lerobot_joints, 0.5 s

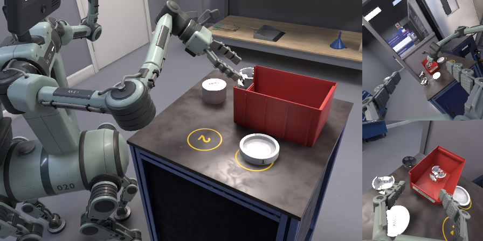R joints 96 38 -79 108 -132 98 81, 666 -173 141, 73 -26 -63, -33 -94 0, 91. L joints 37 62 18 135 -71 60 -16, 407 159 345, 55 -83 -7, -78 -48 -39, 116. Torso joints 230. Camera 396 -961 561, 10 80 -59, 98 -17 -7
{"right_j1.pos": 95.8, "right_j2.pos": 38.4, "right_j3.pos": -79.0, "right_j4.pos": 108.3, "right_j5.pos": -132.3, "right_j6.pos": 98.4, "right_j7.pos": 80.9, "right_grip.pos": 78, "left_j1.pos": 37.3, "left_j2.pos": 62.4, "left_j3.pos": 18.4, "left_j4.pos": 135.3, "left_j5.pos": -70.5, "left_j6.pos": 60.0, "left_j7.pos": -15.8, "left_grip.pos": 100, "t1.pos": 230.5}

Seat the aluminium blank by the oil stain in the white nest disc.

{"right_j1.pos": 92.1, "right_j2.pos": 41.4, "right_j3.pos": -80.7, "right_j4.pos": 123.7, "right_j5.pos": -132.4, "right_j6.pos": 91.4, "right_j7.pos": 80.7, "right_grip.pos": 100, "left_j1.pos": 38.3, "left_j2.pos": 63.1, "left_j3.pos": 17.6, "left_j4.pos": 135.0, "left_j5.pos": -70.3, "left_j6.pos": 59.8, "left_j7.pos": -15.4, "left_grip.pos": 100, "t1.pos": 226.9}
